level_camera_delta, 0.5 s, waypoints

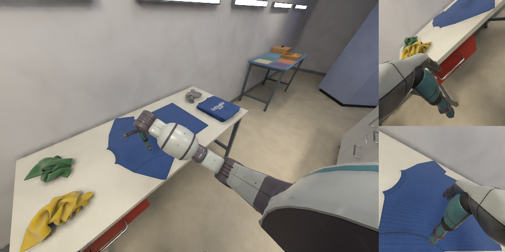R -265 585 522, 0 100 0, -47 0 88, 119, tips 21 -14 152, 30 130 154, 6 130 155. L -361 700 -38, 0 100 0, 47 0 -88, 119, tips 21 13 152, 30 -130 154, 6 -130 154. Base. Head -28 42. Camera 1505, 0 67 74, 100 0 0

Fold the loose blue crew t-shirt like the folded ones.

R500500500 L499501500 B534436522 E502501
